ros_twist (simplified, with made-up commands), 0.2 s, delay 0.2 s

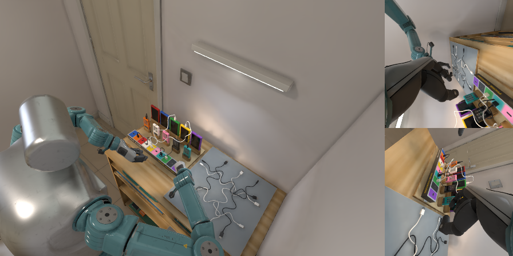R 487 -206 955, 48 -11 -87, 39 92 9, 15, tips 17 26 106, 17 68 108, 6 43 74. L 387 -6 1023, 78 -14 -61, 17 99 0, 16, tips 15 -25 124, 15 -69 125, 6 -44 74. Base. Camera 30 -517 1843, 58 39 -71, 63 -77 9

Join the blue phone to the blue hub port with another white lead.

right_twist: {linear: {x: 0.025, y: -0.002, z: -0.029}, angular: {x: 0.30, y: 0.23, z: -0.60}}
right_gripper: {position: 0.015}
right_thumb: {thumb_x: 0.000, thumb_y: 0.000, thumb_z: 0.000}
right_index: {index_x: 0.000, index_y: 0.000, index_z: 0.000}
right_middle: {middle_x: 0.000, middle_y: 0.000, middle_z: 0.000}
left_twist: {linear: {x: 0.000, y: 0.000, z: 0.000}, angular: {x: 0.00, y: 0.00, z: 0.00}}
left_gripper: {position: 0.016}
left_thumb: {thumb_x: 0.000, thumb_y: 0.000, thumb_z: 0.000}
left_index: {index_x: 0.000, index_y: 0.000, index_z: 0.000}
left_middle: {middle_x: 0.000, middle_y: 0.000, middle_z: 0.000}
cmd_vel: {linear: {x: 0.000, y: 0.000}, angular: {z: 0.00}}
